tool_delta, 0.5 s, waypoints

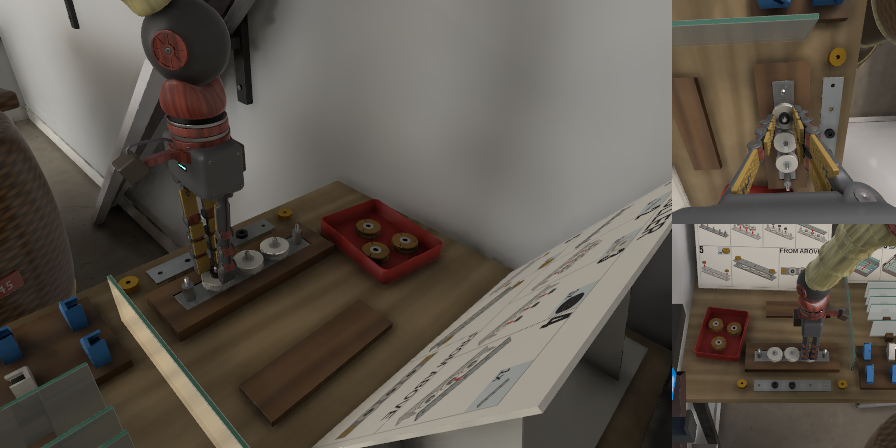R -144 364 437, -1 100 0, -71 0 71, 28. Camera 418, 3 56 83, 100 -5 0

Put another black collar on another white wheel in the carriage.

R498502477500500501503
